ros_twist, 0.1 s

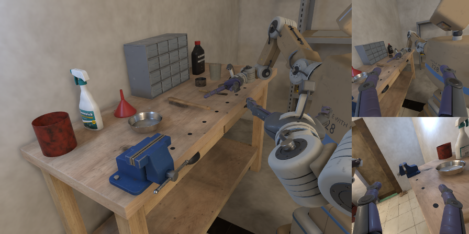R 319 -428 291, 81 58 -7, 51 -76 -41, 126, tips 0 -73 146, 0 72 147. L 341 70 437, -46 -89 -7, -88 46 -9, 126, tips 0 75 146, 0 -74 147. Camera 631 494 656, -12 -89 -43, -98 17 -8

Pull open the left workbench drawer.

right_twist: {linear: {x: 0.008, y: 0.081, z: -0.043}, angular: {x: 0.42, y: 0.09, z: 0.00}}
right_gripper: {position: 0.107}
right_thumb: {thumb_x: 0.000, thumb_y: 0.000, thumb_z: 0.000}
right_index: {index_x: 0.000, index_y: 0.000, index_z: 0.000}
left_twist: {linear: {x: 0.000, y: 0.000, z: 0.000}, angular: {x: 0.00, y: 0.00, z: 0.00}}
left_gripper: {position: 0.126}
left_thumb: {thumb_x: 0.000, thumb_y: 0.000, thumb_z: 0.000}
left_index: {index_x: 0.000, index_y: 0.000, index_z: 0.000}
